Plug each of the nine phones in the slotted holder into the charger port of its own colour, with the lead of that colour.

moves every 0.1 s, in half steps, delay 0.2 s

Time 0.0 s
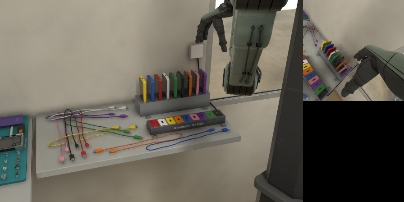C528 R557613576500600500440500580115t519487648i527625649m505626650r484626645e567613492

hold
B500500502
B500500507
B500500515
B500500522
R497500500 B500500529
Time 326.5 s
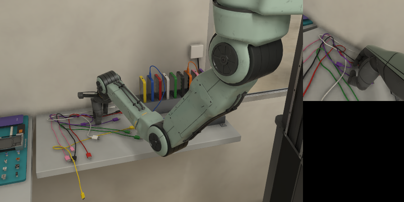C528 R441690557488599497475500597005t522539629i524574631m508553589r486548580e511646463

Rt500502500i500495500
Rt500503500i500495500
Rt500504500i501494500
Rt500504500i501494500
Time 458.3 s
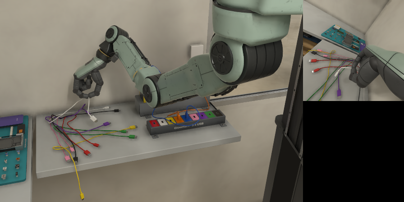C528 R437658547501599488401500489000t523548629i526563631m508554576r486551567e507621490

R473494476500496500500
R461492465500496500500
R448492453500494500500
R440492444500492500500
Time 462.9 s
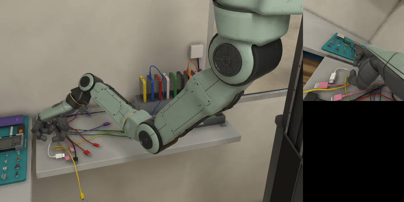C528 R407681509481597484402481499006t522539629i524574631m508553589r487548580e505645461

R548494500494560495500
R550496501494562495500
R550498501494562495500
R548498500495562493500
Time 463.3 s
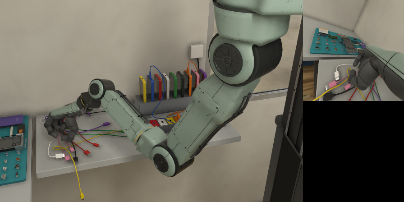C528 R417679509478597489411485542005t522539629i524574631m508552590r487548580e516655448

R548498500495562493500
R548500500495562493500
R548500500495562493500
R547498502495562493500
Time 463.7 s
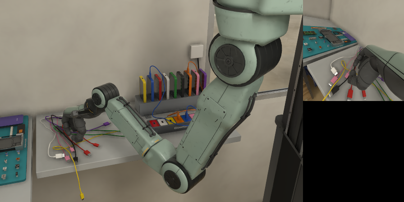C528 R428678509477597495441490580005t523539629i524574631m508552590r487548580e522660438

R548498500494562492500
R548498500494562492500
R545498500494562492500
R545500500494560492500
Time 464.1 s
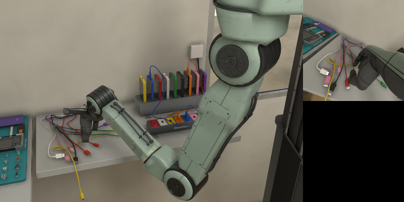C528 R439678510480598501484495599005t523539629i524574631m508552590r487548580e523661434

R543502500494558492500
R537506501495552493500
R530512500495542493500
R521516500497530495500
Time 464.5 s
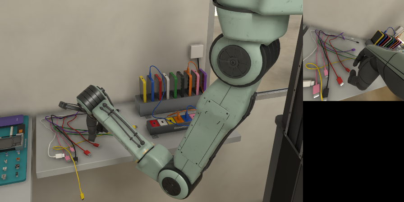C528 R450677510485599506531499595005t523539629i524574631m508552590r487548580e518659435

R514518499498520496500
R507516498497510497500
R501512499
R500508500
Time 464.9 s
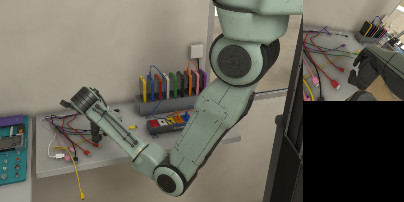C528 R455680510489599507553500585005t523539629i524574631m508552590r487548580e516658436

hold
hold
hold
R495502503
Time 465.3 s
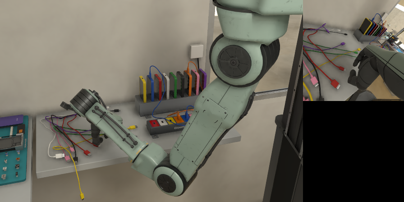C528 R455682510489599506554501584005t523539629i524574631m508552590r487548580e516658436

R485508508
R472516513
R463520518
R459524522
R462526522500498500500
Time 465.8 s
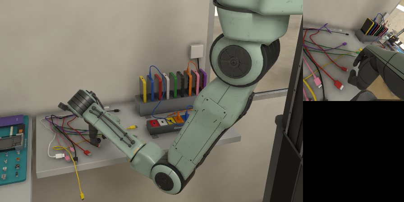C528 R452684511490599506554501584005t523539629i524574631m508552590r487548580e513657437

R473524516
R485520508
R495516503
R500510500
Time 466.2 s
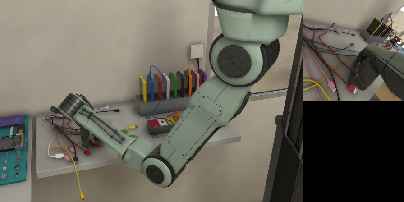C528 R444690516490599506554500584005t523539629i524574631m508552590r487548580e508654441

hold
R501504499
hold
Rt499499500
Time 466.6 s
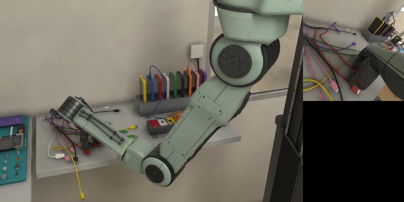C528 R443692516489599506554500584005t523539628i524574630m508552590r487548580e508654441

Rt499501500i500499500
Rt499504500i500495500
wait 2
Rt500503501i500496501
Ri500496501
Rt500503500i500496500
